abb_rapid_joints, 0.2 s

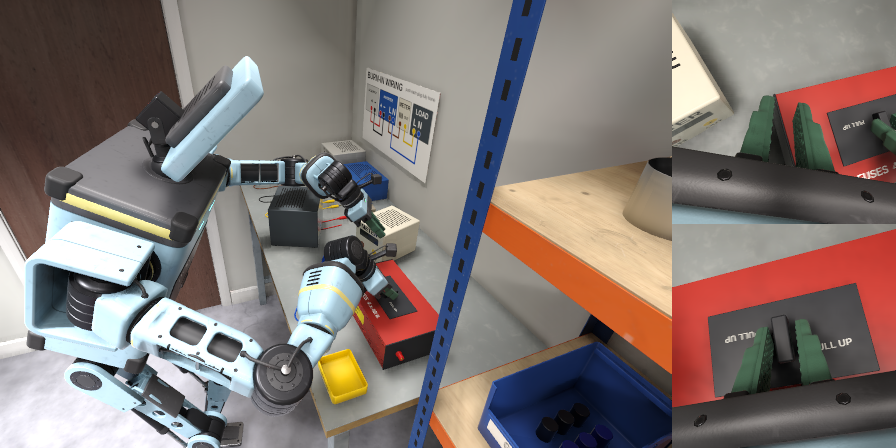R joints 93 21 -70 99 -142 77 53, 613 -25 109, 62 22 -76, 32 -95 -1, 22. L joints 100 35 -65 109 -133 88 57, 605 138 192, 64 -8 -76, -13 -99 0, 19. Torso joints 410. Base. Camera 429 -725 746, 5 85 -52, 100 -4 2
T_ROB_R: MoveAbsJ [93.4,21.3,-70.4,98.7,-141.8,77.4,53.0], vmax, fine, tool0;
T_ROB_R: g_MoveTo 21.9;
T_ROB_L: MoveAbsJ [100.1,34.6,-64.6,109.0,-133.1,88.4,56.8], vmax, fine, tool0;
T_ROB_L: g_MoveTo 18.9;
Set_torso [409.9];
Set_base [0.0,0.0,0.0];

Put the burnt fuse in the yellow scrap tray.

T_ROB_R: MoveAbsJ [93.4,21.4,-70.3,98.6,-141.8,77.4,53.0], vmax, fine, tool0;
T_ROB_R: g_MoveTo 0.1;
Set_base [0.0,-0.1,0.0];
